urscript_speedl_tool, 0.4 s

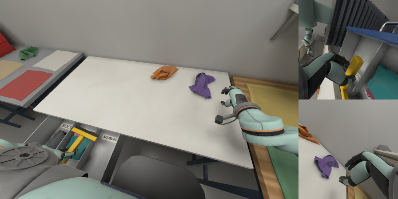R 312 368 259, 13 85 51, 22 -53 82, 30, tips 13 18 104, 18 61 105, 3 61 105. L -389 500 70, 7 92 38, -96 -4 26, 21, tips 10 -24 104, 19 -56 105, 4 -58 104. Base. Head 15 45. Camera 1311, -4 82 57, 100 5 0

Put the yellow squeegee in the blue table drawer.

speedl(in_tool([0.000, 0.000, 0.000, 0.00, 0.00, 0.00]), a=5) # right
rq_move(159) # right
set_thumb([0.000, 0.000, 0.000]) # right
set_index([0.000, 0.000, 0.000]) # right
set_middle([0.000, 0.000, 0.000]) # right
speedl(in_tool([0.004, -0.120, 0.016, 0.00, 0.00, 0.00]), a=5) # left
rq_move(238) # left
set_thumb([0.005, -0.010, -0.005]) # left
set_index([-0.001, 0.003, -0.002]) # left
set_middle([0.000, 0.004, -0.001]) # left
set_base([0.000, 0.000, 0.000])
set_head([0.00, 0.00])
